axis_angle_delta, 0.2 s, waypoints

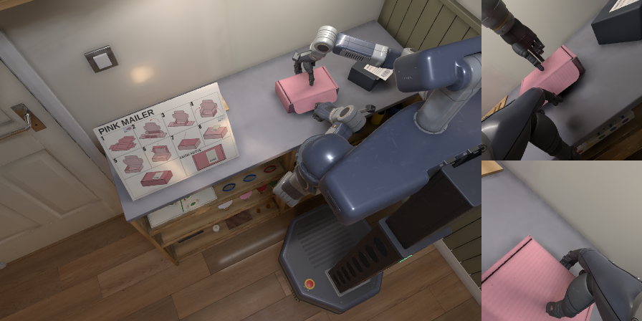R 577 -74 909, -27 -2 -96, 96 4 -27, 73, tips 15 3 124, 24 92 125, 6 91 126, -10 40 67, -22 39 60. L 382 -59 860, 8 0 -100, -99 6 -8, 96, tips 15 12 123, 24 -101 126, 7 -103 126, -10 -40 66, -22 -39 60. Base. Camera -185 518 1961, 44 -17 -88, -42 -91 -4

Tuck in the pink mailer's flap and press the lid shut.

right position: 0.3 0.1 0.5; rotation: -0.07 1.00 0.00 7.2; gripper: 7.2; thumb: 0.0 0.0 0.0; index: 0.0 -0.1 -0.1; middle: 0.0 0.0 0.0; ring: 0.0 0.0 0.0; little: 0.0 0.0 0.0
left position: 0.4 0.0 0.0; rotation: 0.08 1.00 0.05 0.7; thumb: 0.0 0.0 0.0; index: 0.0 -0.4 -0.2; middle: -0.1 -0.4 0.0; little: 0.0 0.0 0.0
base: 0.0 0.0 0.0
